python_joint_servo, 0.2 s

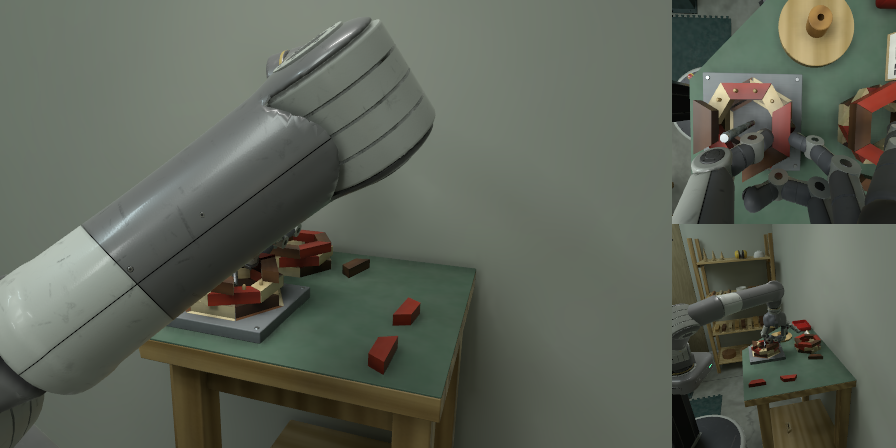R joints 50 54 98 100 -71 98 4, 534 145 83, -8 25 -97, 96 29 0, 19, tips 0 -26 176, 30 126 155, 0 16 176, -30 -25 119. Torso joints 588. Camera -18 -446 336, 76 60 -25, 62 -78 1
arm.servo_j([0.879, 0.947, 1.704, 1.743, -1.244, 1.715, 0.072])
arm.gripper.move(0.019)
arm.move_thumb(0.000, -0.026, 0.176)
arm.move_index(0.030, 0.126, 0.155)
arm.move_middle(0.000, 0.016, 0.176)
arm.move_ring(-0.030, -0.025, 0.119)
torso.move(0.588)

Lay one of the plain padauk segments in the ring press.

arm.servo_j([0.879, 0.949, 1.702, 1.746, -1.245, 1.709, 0.075])
arm.gripper.move(0.004)
arm.move_thumb(0.000, -0.015, 0.173)
arm.move_index(0.030, 0.127, 0.156)
arm.move_middle(0.000, 0.003, 0.171)
